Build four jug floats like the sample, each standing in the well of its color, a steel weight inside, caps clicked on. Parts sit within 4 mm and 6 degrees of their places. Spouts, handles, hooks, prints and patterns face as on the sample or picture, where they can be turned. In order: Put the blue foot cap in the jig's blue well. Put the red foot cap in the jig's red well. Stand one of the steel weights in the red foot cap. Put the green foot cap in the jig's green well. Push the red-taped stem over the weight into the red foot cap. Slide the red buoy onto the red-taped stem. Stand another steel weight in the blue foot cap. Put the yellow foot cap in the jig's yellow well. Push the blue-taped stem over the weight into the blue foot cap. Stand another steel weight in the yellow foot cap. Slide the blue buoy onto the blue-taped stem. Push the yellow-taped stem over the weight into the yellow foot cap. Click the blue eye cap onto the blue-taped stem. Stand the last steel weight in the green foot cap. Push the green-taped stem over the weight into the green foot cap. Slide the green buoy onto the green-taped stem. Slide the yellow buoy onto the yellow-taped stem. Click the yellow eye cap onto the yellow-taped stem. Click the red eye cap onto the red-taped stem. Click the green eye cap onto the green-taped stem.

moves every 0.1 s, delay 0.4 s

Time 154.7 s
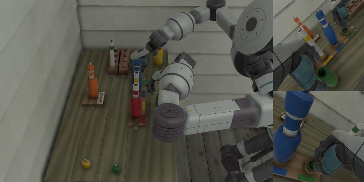C537 R499786680500600500402500522015t522542653i534576655m509577654e619714740 L529772609500600500592500461069t521487653i534398655m509398655e523715486

R469480493501498500500i500501500e472490491
R462481499501497500500e471490490
R458477510500496500500
R457472520500496500500
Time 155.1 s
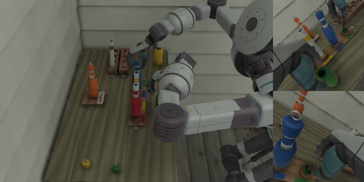C537 R497775679500600500402500521042t522528653i534590655m509590654e619711740 L529772610500600500592500461069t521487653i534398655m509398655e523714486

R458469528500496501500
R460470531500495501500
R462470533500495501500
R464471536500496501500e483492491
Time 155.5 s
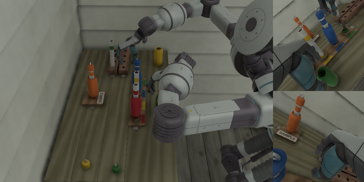C537 R481766681500600501401500517044t522526653i534590655m509590654e608707736 L529772609500600500592500461069t521487653i534398655m509398655e523715486

R471473537501496501500e487495493
R480477539501497501500e492498496
R492483537501498501500
R501492533500498500500
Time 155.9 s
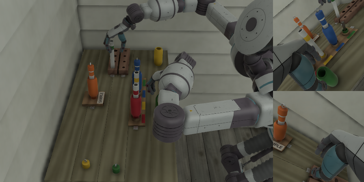C537 R465753695500600501401500510044t522526653i534590655m509590654e600701732 L529772609500600500592500461069t521487653i534398655m509398655e523714486

R505500523
R503505513
R501505504
hold
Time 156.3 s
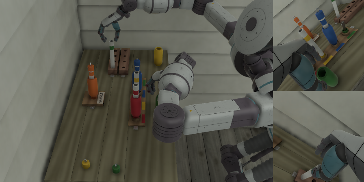C537 R459745710500600501400500506044t522526653i534590655m509590654e596700730 L529772609500600500592500461069t521487653i534398655m509398655e523714486

hold
R500500500
R500501500t500502500i500498500m500499500
R500507500t500505500i500495500m500496500
